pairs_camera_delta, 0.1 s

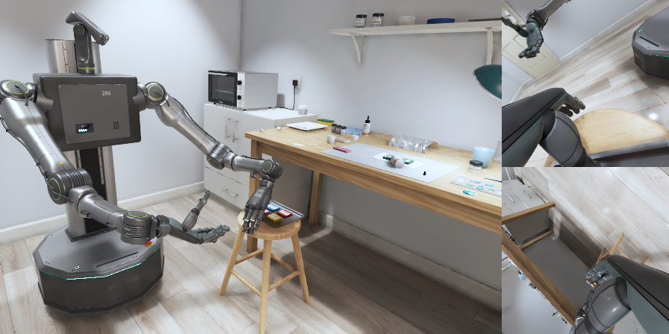R -111 146 1017, 69 -53 49, 39 84 37, 114, tips 18 -13 147, 25 124 148, 5 125 149, -15 125 145, -33 123 122. L 15 244 1416, 0 93 37, 55 -31 77, 114, tips 18 13 147, 25 -124 148, 5 -125 149, -15 -125 145, -33 -123 122. Camera 1135, 4 -95 -31

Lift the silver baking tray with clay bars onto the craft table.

R: position x=+0 y=+0 z=+0 thumb thumb_x=+0 thumb_y=+0 thumb_z=+0 ring ring_x=+0 ring_y=+0 ring_z=+0 | L: position x=-22 y=+4 z=-17 rotation rx=-0.1 ry=+0.0 rz=+0.1 thumb thumb_x=+0 thumb_y=-1 thumb_z=+0
